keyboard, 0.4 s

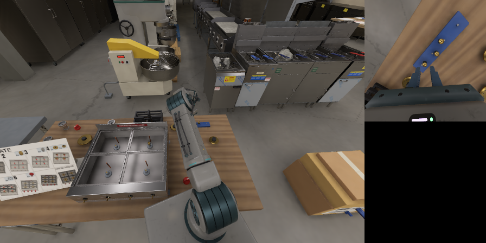R 54 767 763, -1 100 0, 74 1 -67, 25. Base. Head -21 46. Camera 854, 0 72 69, 100 0 0

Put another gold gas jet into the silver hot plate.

> a4 f31 s2
